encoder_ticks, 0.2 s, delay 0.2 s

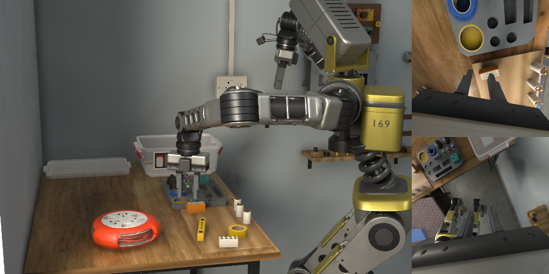R joints 127 57 -77 131 126 -103 66, 269 -181 323, 16 5 -99, 26 -96 -1, 30. L joints 101 50 -114 103 -87 73 -35, 443 237 59, 1 0 -100, -100 -6 -1, 34. Torso joints 317. Base. Camera -58 1747 594, 28 -93 -23, -96 -29 1
3491,2693,1169,3535,3486,879,2798,30,3196,2619,747,3222,1060,2875,1645,34,317,0,0,2048

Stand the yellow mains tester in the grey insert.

3491,2692,1169,3535,3486,879,2798,30,3222,2856,726,3326,1012,2908,1602,27,317,0,0,2048
